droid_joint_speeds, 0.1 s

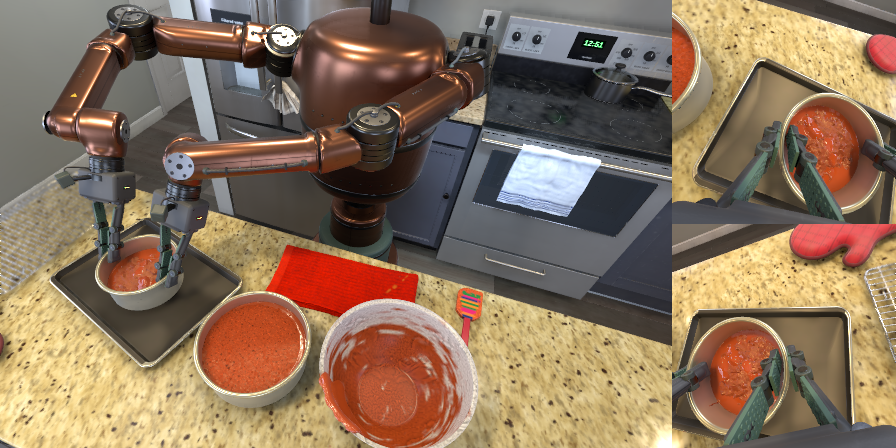R joints 66 88 -71 92 -91 48 24, 644 -434 78, 50 6 -86, 0 -100 -7, 12. L joints 96 -3 -70 41 -117 70 58, 658 -278 75, 48 -13 -87, -16 -99 6, 12. Torso joints 423. Camera 1029 175 712, -70 -18 -70, -28 96 4

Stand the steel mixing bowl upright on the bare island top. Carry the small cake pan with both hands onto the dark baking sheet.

[0.00, 0.00, 0.00, 0.00, 0.00, 0.00, 0.00, 1.00, 0.00, 0.00, 0.00, 0.00, 0.00, 0.00, 0.00, 1.00, 0.000]
